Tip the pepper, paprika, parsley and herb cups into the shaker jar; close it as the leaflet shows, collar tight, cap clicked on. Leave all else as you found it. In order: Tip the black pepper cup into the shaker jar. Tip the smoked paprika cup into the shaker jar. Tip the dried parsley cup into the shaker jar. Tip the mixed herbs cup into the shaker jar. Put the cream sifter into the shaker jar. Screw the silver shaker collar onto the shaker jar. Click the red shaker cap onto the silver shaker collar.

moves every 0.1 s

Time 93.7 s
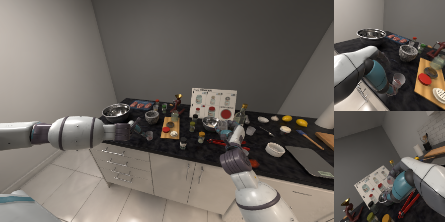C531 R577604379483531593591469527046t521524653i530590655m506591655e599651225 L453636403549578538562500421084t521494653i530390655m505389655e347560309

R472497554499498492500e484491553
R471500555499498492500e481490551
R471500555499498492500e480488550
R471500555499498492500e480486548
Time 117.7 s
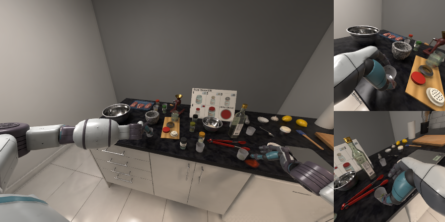C531 R629636353466568565588500547073t521511653i530605655m506604655e652596195 L466645412549579538561501421046t522476654i530410655m506409655e357573320

L498525497500500499500
L500519499
L500510500
L500506499
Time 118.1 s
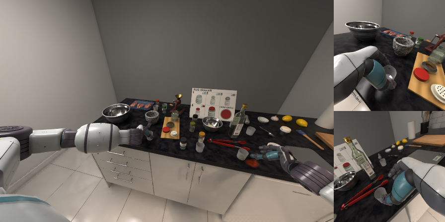C531 R629636353466568565589500547073t521511653i530605655m506604655e651596195 L465652411549578539561501421046t522476654i530410655m506409655e358576319

hold
hold
hold
Li500501500
L500501500t500499500i500501500
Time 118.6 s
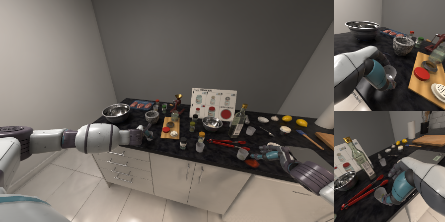C531 R629636353466568565589500547073t521511653i530605655m506604655e651596195 L465652411549578538561501421046t522476654i530410655m506409655e358576319

Lt500501500i500499500
Lm500499500
Lt500502500i500498500m500498500
hold
Lt500503500i500496500m500496500
Lt500506500i500493500m500494500
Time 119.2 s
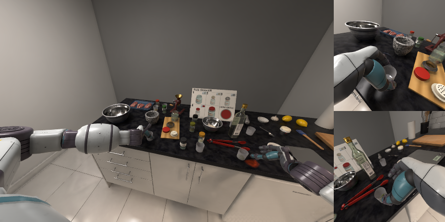C531 R629636353466568565589500547073t521511653i530605655m506604655e651596195 L465653411549578538561501421050t522478654i530408655m506407655e358576319

Li500493500m500494500
hold
hold
R496503503
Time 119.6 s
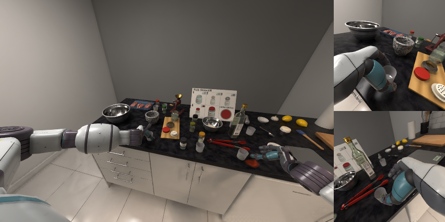C531 R629636353466568565589500547073t521511653i530605655m506604655e651596195 L465653411549578538561501421062t522483654i530401655m506401655e358576319

R491507508
R485515513
R483521517
R484526519
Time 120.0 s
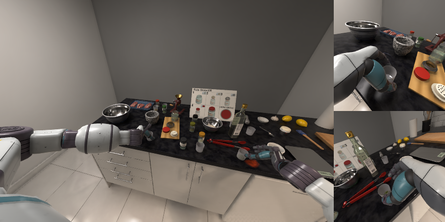C531 R624642358466568565588500547073t521511653i530605655m506604655e648603200 L465653411549578538561501421062t522483654i530401655m506400655e358576320

R488526518
R491523514e490517515
R493519511
R496512507
